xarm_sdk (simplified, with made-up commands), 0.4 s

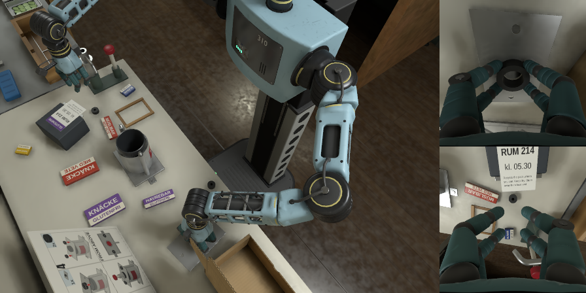R 546 -355 1027, 0 0 -100, 26 -96 0, 22, tips 19 -19 131, 19 19 131, -19 19 131, -19 -19 131. L 493 257 871, 9 6 -99, -24 97 3, 27, tips 19 21 130, 19 -21 130, -19 -22 131, -19 24 131. Base. Camera 611 480 1839, -32 -39 -86, -81 59 3
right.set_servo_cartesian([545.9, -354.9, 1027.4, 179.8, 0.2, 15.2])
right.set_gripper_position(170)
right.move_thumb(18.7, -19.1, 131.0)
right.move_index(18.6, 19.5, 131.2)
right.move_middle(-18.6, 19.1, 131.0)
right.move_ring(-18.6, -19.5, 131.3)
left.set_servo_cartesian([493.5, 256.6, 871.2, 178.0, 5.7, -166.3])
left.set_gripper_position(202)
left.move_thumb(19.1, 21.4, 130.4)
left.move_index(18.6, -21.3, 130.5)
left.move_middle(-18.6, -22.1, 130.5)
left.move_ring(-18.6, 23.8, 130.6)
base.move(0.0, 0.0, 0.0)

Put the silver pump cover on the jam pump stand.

right.set_servo_cartesian([536.8, -357.8, 974.1, 179.9, 0.1, 15.2])
right.set_gripper_position(171)
right.move_thumb(17.9, -19.3, 131.2)
right.move_index(18.6, 19.4, 131.2)
right.move_middle(-18.6, 19.5, 131.4)
right.move_ring(-18.6, -19.3, 131.4)
left.set_servo_cartesian([493.6, 256.5, 871.0, 178.0, 5.8, -166.3])
left.set_gripper_position(88)
left.move_thumb(18.7, 13.1, 128.0)
left.move_index(18.6, -8.1, 126.3)
left.move_middle(-18.6, -9.2, 126.4)
left.move_ring(-18.6, 10.2, 126.7)
